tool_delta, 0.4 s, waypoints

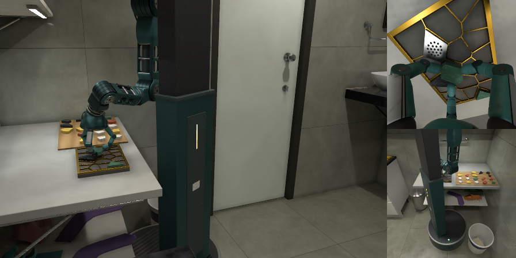R -363 431 1118, 1 100 0, 84 -1 -55, 43, tips 0 -31 138, 25 15 136, -25 15 137. Base. Camera 470, 0 29 96, 100 -1 0

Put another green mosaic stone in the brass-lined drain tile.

R500500512498501502485t500504499i493496497m507495496 B500500500
